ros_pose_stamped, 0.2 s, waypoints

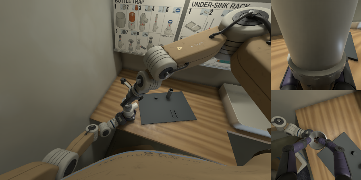R 368 6 211, 28 36 -89, 73 -68 -5, 18, tips 0 -21 143, 0 14 144. L 399 -37 27, 50 -86 -6, -86 -50 0, 1, tips 0 14 140, 0 -4 141. Base. Camera 91 -9 638, 63 -8 -77, -12 -99 0
right_pose: {position: {x: 0.3684, y: 0.0057, z: 0.2114}, orientation: {x: -0.895, y: -0.380, z: -0.204, w: 0.116}}
right_gripper: {position: 0.0184}
right_thumb: {thumb_x: 0.0000, thumb_y: -0.0208, thumb_z: 0.1433}
right_index: {index_x: 0.0000, index_y: 0.0142, index_z: 0.1437}
left_pose: {position: {x: 0.3986, y: -0.0371, z: 0.0266}, orientation: {x: 0.632, y: -0.363, z: 0.593, w: 0.342}}
left_gripper: {position: 0.0013}
left_thumb: {thumb_x: 0.0000, thumb_y: 0.0137, thumb_z: 0.1400}
left_index: {index_x: 0.0000, index_y: -0.0042, index_z: 0.1405}
base: {forward: 0.0000, left: 0.0000, turn_left: 0.000}

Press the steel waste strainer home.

right_pose: {position: {x: 0.3701, y: 0.0009, z: 0.1998}, orientation: {x: -0.896, y: -0.382, z: -0.203, w: 0.101}}
right_gripper: {position: 0.0337}
right_thumb: {thumb_x: 0.0000, thumb_y: -0.0268, thumb_z: 0.1473}
right_index: {index_x: 0.0000, index_y: 0.0238, index_z: 0.1464}
left_pose: {position: {x: 0.3988, y: -0.0371, z: 0.0265}, orientation: {x: 0.634, y: -0.363, z: 0.592, w: 0.340}}
left_gripper: {position: 0.0000}
left_thumb: {thumb_x: 0.0000, thumb_y: -0.0062, thumb_z: 0.1292}
left_index: {index_x: 0.0000, index_y: 0.0105, index_z: 0.1349}
base: {forward: 0.0002, left: 0.0000, turn_left: 0.000}
